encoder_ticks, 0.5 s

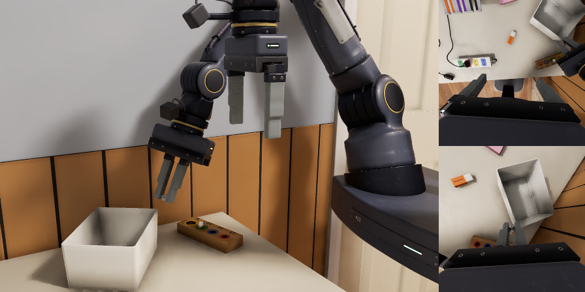R joints -13 32 -14 105 -16 22 142, 536 -181 116, 38 11 -92, 74 -64 23, 12. L joints -40 33 -7 81 -13 78 38, 446 -1 274, 0 0 -100, 0 -100 0, 110. Torso joints 529. Camera 699 530 374, -35 -91 -23, -93 36 0
1896,2415,1890,3248,1861,2295,3661,12,1593,2428,1966,2969,1901,2930,2476,110,529

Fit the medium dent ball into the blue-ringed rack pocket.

1815,2395,1777,3422,1913,1949,3773,0,1593,2428,1965,2969,1901,2930,2476,110,529
